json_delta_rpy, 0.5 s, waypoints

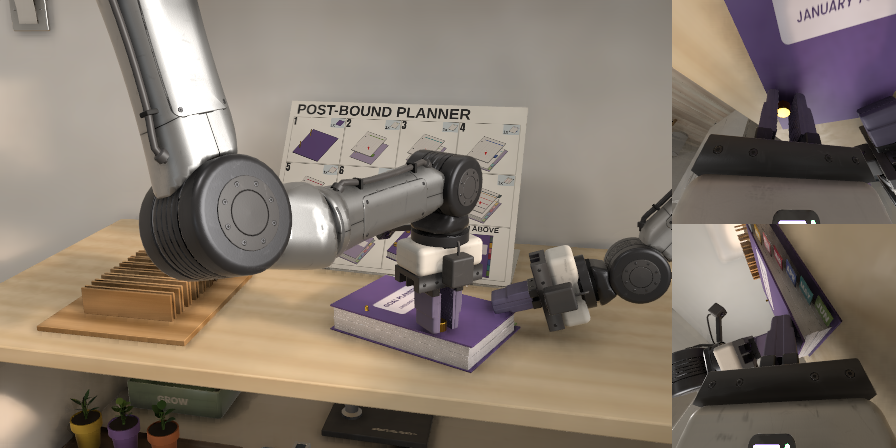R 146 -221 807, 44 84 -32, -15 -29 -95, 0. L 109 -112 814, 0 0 -100, 22 -97 0, 17. Base. Camera -636 216 1184, 92 -25 -29, -26 -96 -1

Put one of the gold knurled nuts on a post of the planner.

{"right": {"position": {"x": -0.7, "y": 0.6, "z": -1.8}, "rotation": {"roll": -0.4, "pitch": 0.1, "yaw": 0.0}}, "left": {"position": {"x": -1.2, "y": -4.9, "z": 0.0}, "rotation": {"roll": 0.0, "pitch": 0.1, "yaw": -65.0}, "grip": 0.00}, "base": {"forward": 0.0, "left": 0.1, "turn_left": 0.0}}
